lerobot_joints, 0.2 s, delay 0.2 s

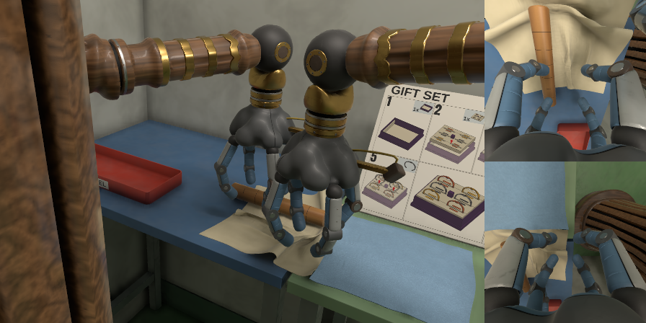R joints 68 49 -136 114 32 -78 -64, 375 -157 86, 0 0 -100, -71 70 0, 52, tips 0 -36 179, 35 0 179, 0 35 179, -35 0 179. L joints -72 3 44 91 -2 -94 74, 493 -2 69, 0 0 -100, -70 -72 0, 89, tips 0 55 179, 55 0 179, 0 -54 179, -55 0 179. Torso joints 634. Base. Camera -175 -326 466, 80 44 -41, 50 -86 6
{"right_j1.pos": 68.0, "right_j2.pos": 48.6, "right_j3.pos": -135.7, "right_j4.pos": 114.2, "right_j5.pos": 32.4, "right_j6.pos": -77.5, "right_j7.pos": -64.0, "right_grip.pos": 26, "right_thumb_x.pos": 0.0, "right_thumb_y.pos": -35.8, "right_thumb_z.pos": 178.8, "right_index_x.pos": 35.3, "right_index_y.pos": 0.0, "right_index_z.pos": 179.0, "right_middle_x.pos": 0.0, "right_middle_y.pos": 35.3, "right_middle_z.pos": 179.0, "right_ring_x.pos": -35.3, "right_ring_y.pos": 0.0, "right_ring_z.pos": 178.9, "left_j1.pos": -72.4, "left_j2.pos": 3.5, "left_j3.pos": 44.4, "left_j4.pos": 91.3, "left_j5.pos": -2.2, "left_j6.pos": -93.6, "left_j7.pos": 73.8, "left_grip.pos": 46, "left_thumb_x.pos": 0.0, "left_thumb_y.pos": 54.7, "left_thumb_z.pos": 178.8, "left_index_x.pos": 54.7, "left_index_y.pos": -0.1, "left_index_z.pos": 179.2, "left_middle_x.pos": 0.2, "left_middle_y.pos": -54.3, "left_middle_z.pos": 178.9, "left_ring_x.pos": -54.5, "left_ring_y.pos": 0.1, "left_ring_z.pos": 178.8, "t1.pos": 634.2, "forward.pos": 0.0, "left.pos": 0.0, "turn_left.pos": 0.0}

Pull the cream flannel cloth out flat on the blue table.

{"right_j1.pos": 67.9, "right_j2.pos": 48.5, "right_j3.pos": -135.7, "right_j4.pos": 114.3, "right_j5.pos": 32.3, "right_j6.pos": -77.6, "right_j7.pos": -63.9, "right_grip.pos": 26, "right_thumb_x.pos": 0.0, "right_thumb_y.pos": -36.5, "right_thumb_z.pos": 178.6, "right_index_x.pos": 35.4, "right_index_y.pos": 0.0, "right_index_z.pos": 178.9, "right_middle_x.pos": 0.0, "right_middle_y.pos": 35.4, "right_middle_z.pos": 178.9, "right_ring_x.pos": -35.4, "right_ring_y.pos": 0.0, "right_ring_z.pos": 178.9, "left_j1.pos": -72.5, "left_j2.pos": 6.2, "left_j3.pos": 43.1, "left_j4.pos": 89.0, "left_j5.pos": -4.0, "left_j6.pos": -93.3, "left_j7.pos": 75.1, "left_grip.pos": 46, "left_thumb_x.pos": 0.0, "left_thumb_y.pos": 54.9, "left_thumb_z.pos": 178.8, "left_index_x.pos": 55.0, "left_index_y.pos": -0.1, "left_index_z.pos": 179.1, "left_middle_x.pos": 0.2, "left_middle_y.pos": -54.3, "left_middle_z.pos": 178.8, "left_ring_x.pos": -54.7, "left_ring_y.pos": 0.1, "left_ring_z.pos": 178.5, "t1.pos": 634.2, "forward.pos": 0.0, "left.pos": 0.0, "turn_left.pos": 0.0}
